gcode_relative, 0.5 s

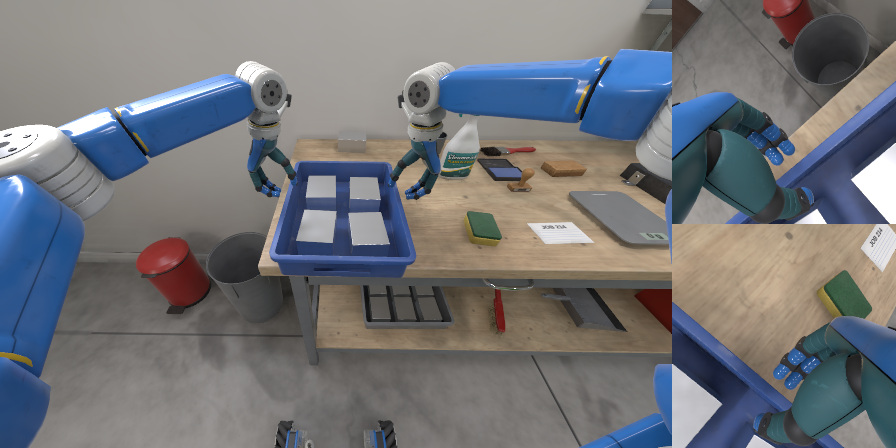R 628 -163 114, 1 50 -87, -2 -87 -50, 38, tips 15 20 125, 21 73 126, 4 73 126. L 635 127 114, -1 -50 -87, -2 -87 50, 37, tips 15 -21 124, 21 -73 126, 4 -73 125. Base. Head 0 43. Camera 137 0 451, 73 0 -68, 0 -100 0

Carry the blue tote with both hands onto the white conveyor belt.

T1 G91 G1 X-1.8 Y4.2 Z-45.0 A0.0 B0.0 C0.0 S37.9
T2 G91 G1 X-1.3 Y-4.7 Z-44.8 A0.0 B0.0 C0.0 S36.7
